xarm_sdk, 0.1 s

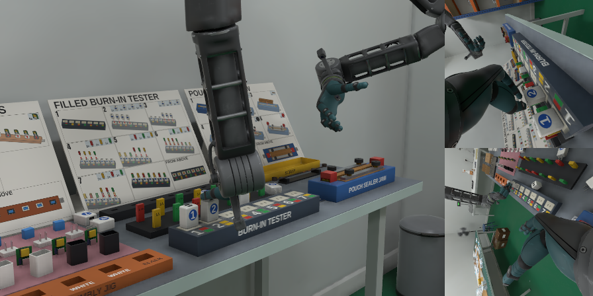R -13 -20 257, -84 54 2, 38 62 -68, 96, tips 15 -12 123, 21 106 124, 4 106 125, -13 107 122. L 129 365 98, 90 -19 -39, 20 98 -1, 3, tips 16 -35 125, 15 -61 127, 6 -43 74, -10 -40 66. Base. Camera -471 1259 391, 53 -83 -18, -84 -54 0
right.set_servo_cartesian([-13.0, -20.2, 256.8, -88.4, -47.0, 56.2])
right.set_gripper_position(850)
right.move_thumb(14.9, -12.1, 123.1)
right.move_index(21.1, 105.7, 124.2)
right.move_middle(3.9, 106.4, 125.3)
right.move_ring(-12.5, 106.7, 121.6)
left.set_servo_cartesian([129.5, 364.6, 98.1, -178.3, 66.9, 169.9])
left.set_gripper_position(23)
left.move_thumb(15.9, -34.5, 125.3)
left.move_index(15.3, -60.8, 126.7)
left.move_middle(6.3, -43.4, 74.0)
left.move_ring(-10.1, -40.3, 66.2)
base.move(0.0, 0.0, 0.0)

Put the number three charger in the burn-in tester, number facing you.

right.set_servo_cartesian([-13.1, -20.5, 256.7, -88.4, -47.0, 56.2])
right.move_thumb(14.9, -12.0, 123.1)
right.move_index(21.1, 105.6, 124.2)
right.move_middle(3.9, 106.3, 125.3)
right.move_ring(-12.6, 106.7, 121.6)
left.set_servo_cartesian([129.3, 364.3, 98.0, -178.3, 66.9, 169.9])
left.set_gripper_position(0)
left.move_thumb(14.9, -36.5, 124.3)
left.move_index(15.3, -56.8, 125.8)
left.move_middle(5.5, -43.4, 74.6)
left.move_ring(-10.1, -40.4, 66.7)
base.move(-0.1, -0.1, 0.0)
